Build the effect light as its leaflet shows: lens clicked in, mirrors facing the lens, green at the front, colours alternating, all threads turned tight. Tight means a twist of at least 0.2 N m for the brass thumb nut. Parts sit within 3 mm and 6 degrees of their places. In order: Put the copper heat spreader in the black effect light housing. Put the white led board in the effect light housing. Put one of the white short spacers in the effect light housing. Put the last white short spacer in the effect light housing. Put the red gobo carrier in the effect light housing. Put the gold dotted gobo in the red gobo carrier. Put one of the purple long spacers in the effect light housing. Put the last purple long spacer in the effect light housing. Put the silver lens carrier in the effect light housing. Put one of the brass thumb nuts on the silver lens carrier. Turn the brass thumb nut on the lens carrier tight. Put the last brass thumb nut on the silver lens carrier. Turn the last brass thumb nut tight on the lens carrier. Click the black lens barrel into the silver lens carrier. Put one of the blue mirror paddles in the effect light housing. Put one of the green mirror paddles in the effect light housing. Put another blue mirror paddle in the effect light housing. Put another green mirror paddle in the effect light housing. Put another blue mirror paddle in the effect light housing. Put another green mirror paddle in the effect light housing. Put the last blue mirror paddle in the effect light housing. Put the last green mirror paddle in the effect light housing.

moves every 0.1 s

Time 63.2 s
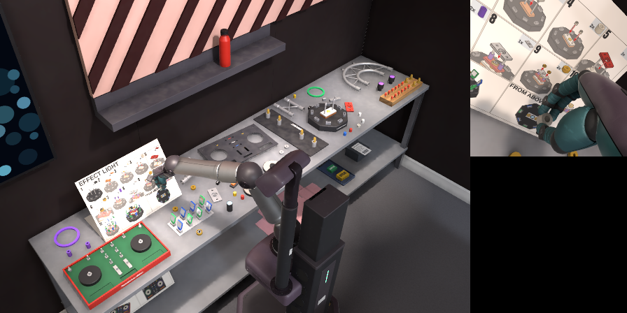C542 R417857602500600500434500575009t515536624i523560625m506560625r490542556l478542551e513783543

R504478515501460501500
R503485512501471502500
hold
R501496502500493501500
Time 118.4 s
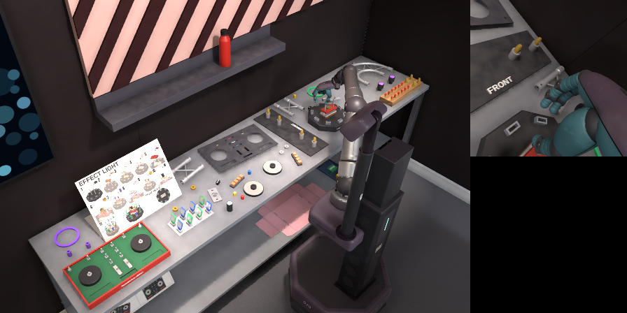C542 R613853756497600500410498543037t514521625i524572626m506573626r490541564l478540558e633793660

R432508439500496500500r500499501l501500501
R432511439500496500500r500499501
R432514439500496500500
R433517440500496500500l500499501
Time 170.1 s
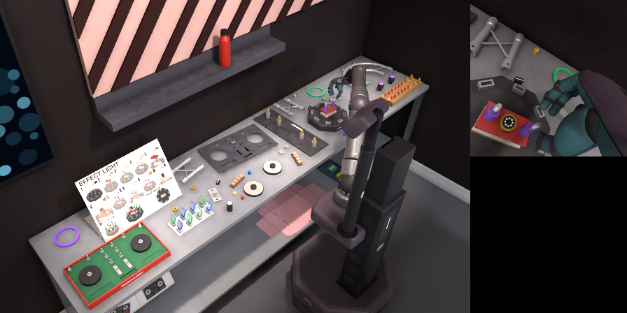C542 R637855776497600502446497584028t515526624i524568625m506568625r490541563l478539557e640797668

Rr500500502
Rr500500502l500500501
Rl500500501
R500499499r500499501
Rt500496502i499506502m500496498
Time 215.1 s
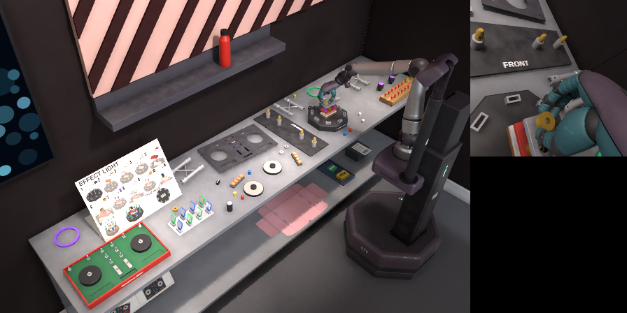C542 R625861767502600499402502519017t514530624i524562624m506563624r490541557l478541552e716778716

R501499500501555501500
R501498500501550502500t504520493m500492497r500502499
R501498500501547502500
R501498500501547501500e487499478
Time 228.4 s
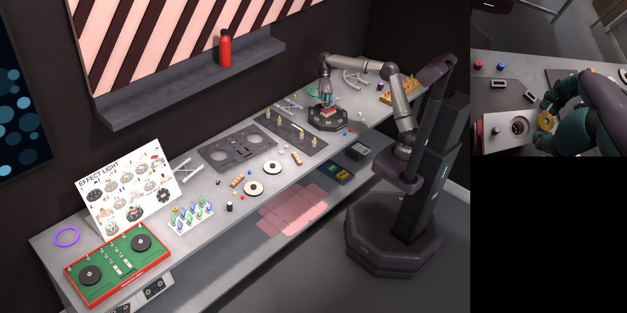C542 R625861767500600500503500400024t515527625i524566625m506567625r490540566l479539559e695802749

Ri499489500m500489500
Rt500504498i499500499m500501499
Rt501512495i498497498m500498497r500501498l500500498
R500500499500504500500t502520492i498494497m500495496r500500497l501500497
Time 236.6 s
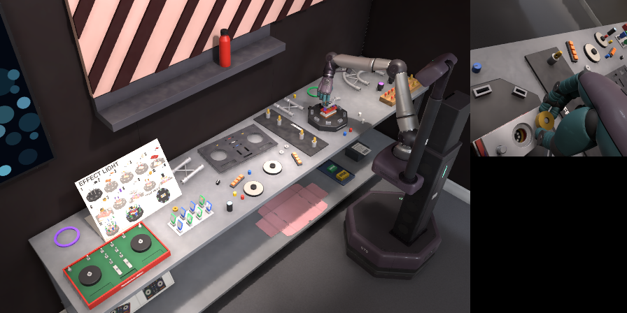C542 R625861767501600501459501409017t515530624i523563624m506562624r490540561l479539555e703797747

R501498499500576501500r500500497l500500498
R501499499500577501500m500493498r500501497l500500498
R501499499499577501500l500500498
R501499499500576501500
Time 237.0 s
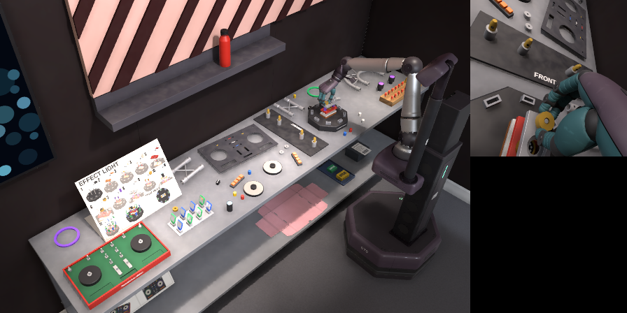C542 R625861767501600500406501467017t514530624i523562624m506562624r490540558l479539553e713783729

R501499499500571502500t503520493r500501498l500501498
R501499499501564502500
R502499499501558501500
R501498499501553501500t504520494r499501499l500501499
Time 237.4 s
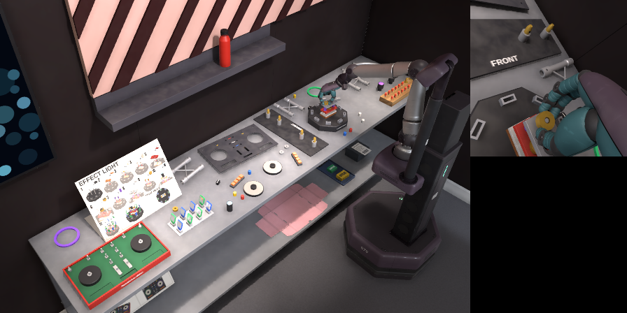C542 R625861767501600499406501535017t514531623i523563624m506562624r490541557l478540551e714776709

R501498499501549501500
R500498499501547501500e489497472
R500499499501547501500
R500499499501548501500e482500482
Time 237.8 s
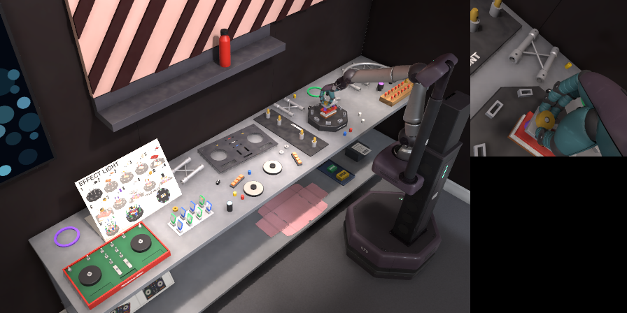C542 R625861767501600499435501576017t514531624i524564624m506563625r490542556l478541551e711775700

R500498500501549501500
R500498500501555501500
R500498500501564500500t504518494i499491497m500491496r500501500l500501500
R500498501502571500500
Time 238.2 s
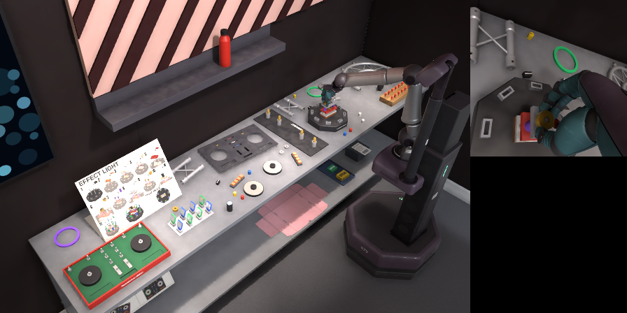C542 R625861767500600498489502599017t515531624i524564624m506563624r490542556l478542551e704776698

R500498501502575499500
R501498500502576499500
R501498500501577499500
R501498500501577499500
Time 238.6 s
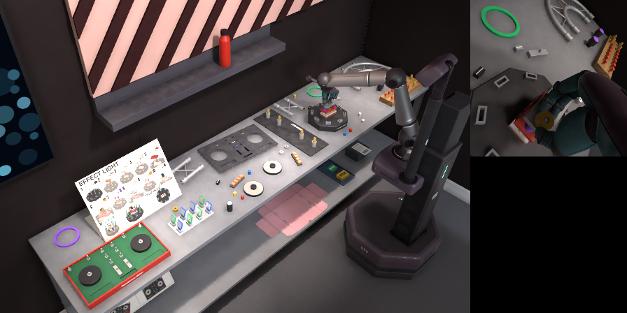C542 R625861767499600499565501576017t515531624i524563624m506562624r490543556l478542551e685782701

R501498500500576499500
R501498500500560499500
R501498500500538499500
hold
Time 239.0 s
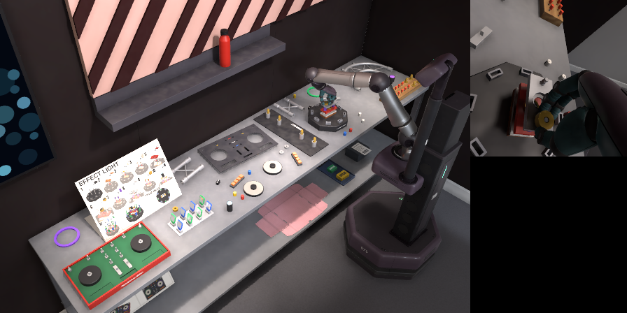C542 R624861767500600500597500526017t515531624i524563624m506562624r490543556l478542551e670791707

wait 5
R502498500
R503497501
hold
hold
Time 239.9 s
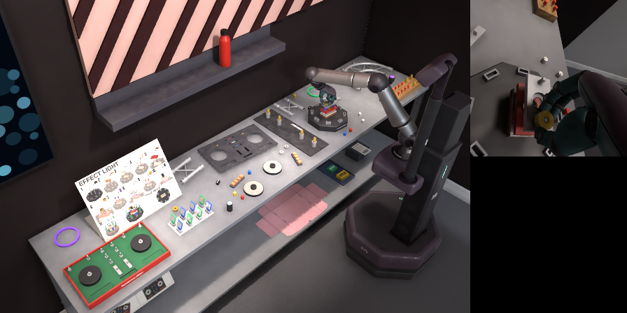C542 R625861767500600500597500522017t515531624i524563624m506562624r490543556l478542551e669792708

R502497501500501500500t502512496i499494499m500495498
Rt500503500i500499500m500499500
Rt500499500i500502500m500502500
R502498500500496500500t500497500i500504500m500504500
R502499500500477500500t500495499i500506500m500506500r500500501l500500501
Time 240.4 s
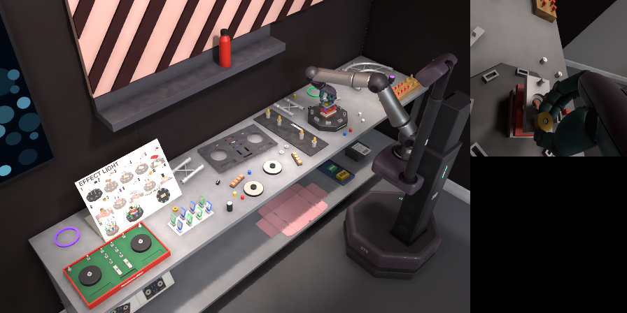C542 R625861767500600500597500522022t515527625i524565625m506564624r490543556l478542551e669792708

R502499500500455500500t501495499m500506500r500500503l501498503
R501499499500437501500t500496500m500504501r500499504l501497504
R501499499501428501500r500498507l501499503
R501499499501425500500t500500501i500501501l500500502
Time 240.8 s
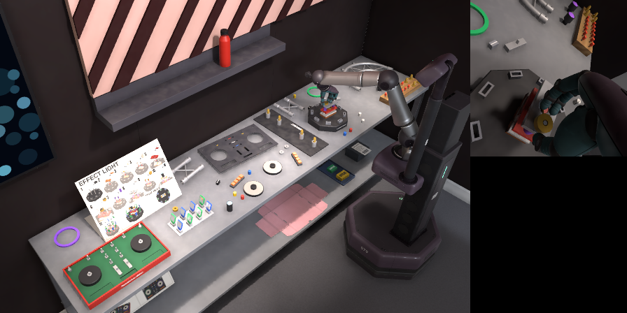C542 R625861767499600499572501570033t515522624i524570625m506570625r490541561l478540555e681784702

R500500498501424500500m500501500r500501503l500500502
R500500498501423500500t500501500r500500502
R501500497501424500500r500500502l500500502
R502499498501431501500r500499502
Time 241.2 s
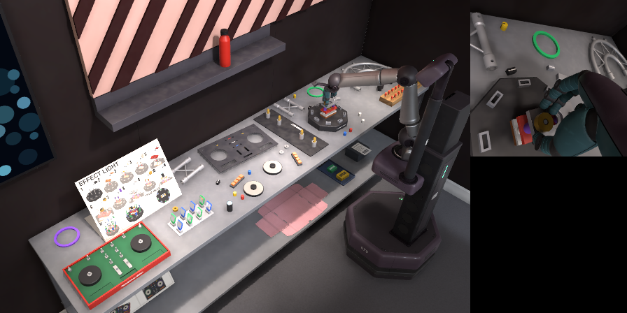C542 R625861767500600498498502600033t515523624i524571626m506571625r490541565l478540557e700777698

R502498498501440501500l500500502
R501498499501446502500e529496504
R501498500501451502500l501500501
R501499502501453502500e519500517
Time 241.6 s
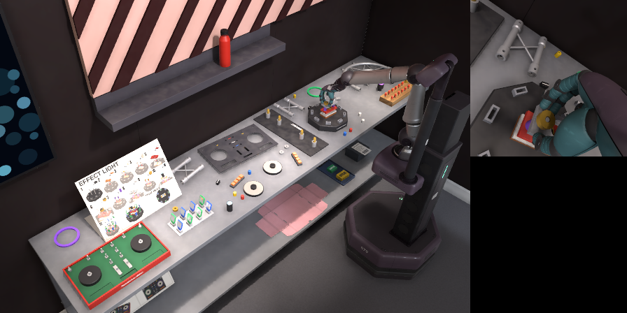C542 R625861766501600498439502580033t515523624i524571626m506571625r490541566l478540559e710775699

R501498502501455502500l501499501
R501498502501454501500
R501498501500451502500e510505534
R500498501500448502500
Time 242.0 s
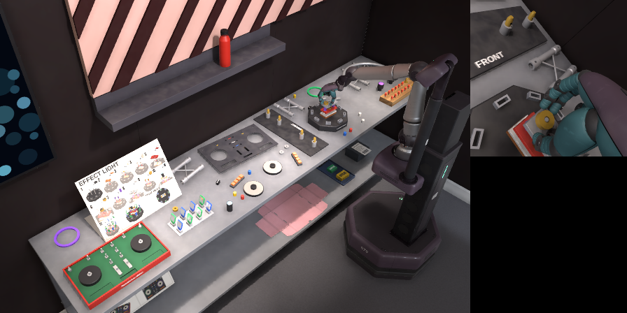C542 R625861767502600500409502541033t515523624i524571626m506571625r490540566l479539559e713776705

R500498501499441502500
R500498500499434502500
R500498500499428502500
R501498500499425502500
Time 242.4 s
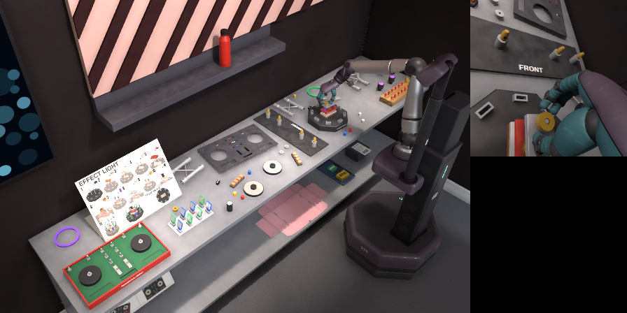C542 R625861767501600501403501476033t515523624i524571626m506571625r490540566l479539560e714780723

R502498501499424501500
R502499501499424500500
R502500501499424500500
R502501501499425499500
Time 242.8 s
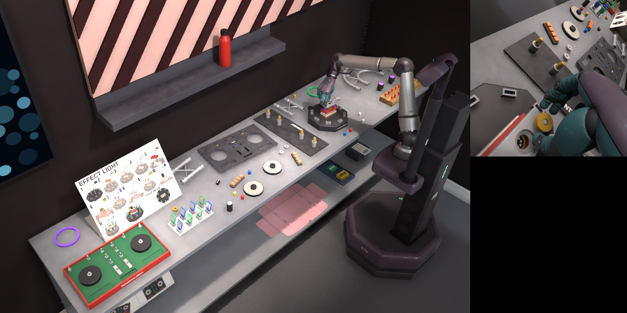C542 R625861767499600501452501412033t515523624i524571626m506571625r490540566l479539560e707793743

R502501501499441499500
R502500500499463498500
hold
hold
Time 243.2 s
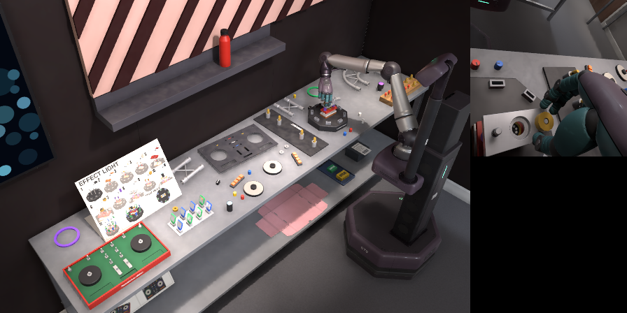C542 R625861767499600500501500400033t515523624i524571626m506571625r490540566l479539560e697802750

hold
hold
Rt500502500i500496500m500498500
Rt500512500i500488500m500488500
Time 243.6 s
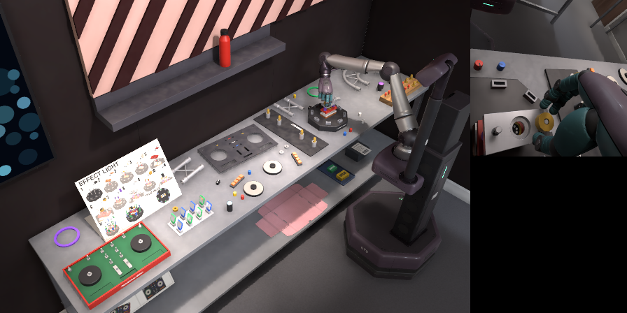C542 R625861767500600500502500400032t515523624i524570626m506571625r490540566l479539560e696802750

hold
Rt500505500m500495500
Rt500504499i499497499m500498499
R500500500500504500500t501512496i498494498m500494497r500500498l500501498
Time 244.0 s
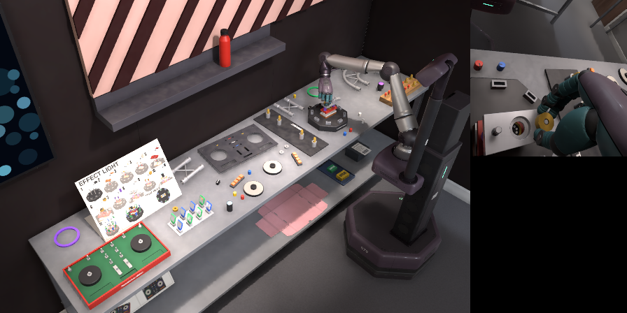C542 R625861767500600500502500400019t515529625i524561626m506563626r490540566l479539559e696802750

R500500500500522501500t502521493i498490496m500491495r500500497l501500497
R500500499500544501500t502522492i498489496m499490495l501500497
R501499499500562501500r500500497l501500498
R501499499500571501500r500500497l500500498
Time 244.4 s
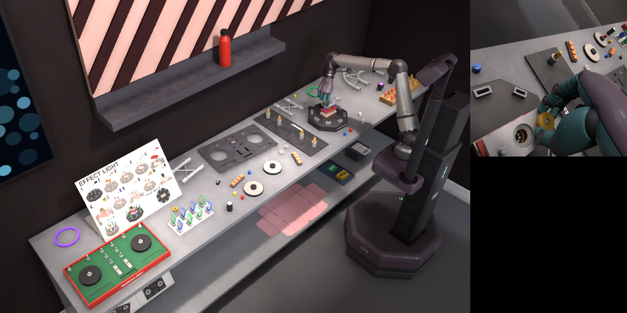C542 R625861767500600501459501409016t516530624i524561626m506563625r490540562l479539556e703797746

R500499500499575501500m500490496l500500498
R500499500499576501500r500500497l500500498
R501499501500577501500
R501499501500575501500r500501497l500501498
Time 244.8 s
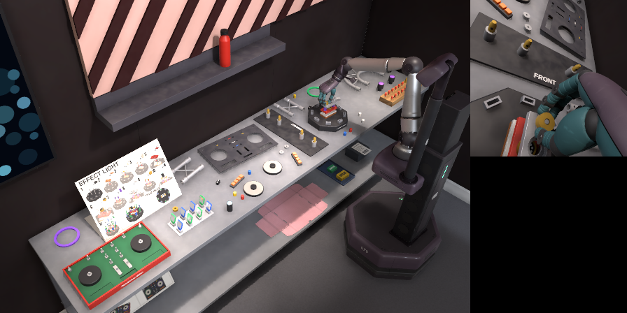C542 R625861766501600500405501468016t515530624i524560625m506563625r490540559l479539554e714783729

R501499501501570501500
R502499501501563501500
R502499501501557501500r500501498l500501499
R502499501501552501500
